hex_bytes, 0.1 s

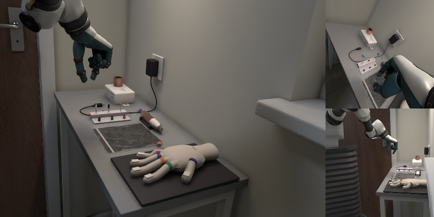R -175 186 718, 0 100 0, 49 0 87, 9, tips 16 29 123, 16 61 123, 6 44 73, -10 41 65, -21 39 59. Base. Camera 345, 3 34 94, 100 -9 0

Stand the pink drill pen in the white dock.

800800800800800800C8D8008008008008008008008008008008008007FD7FD80E800800800
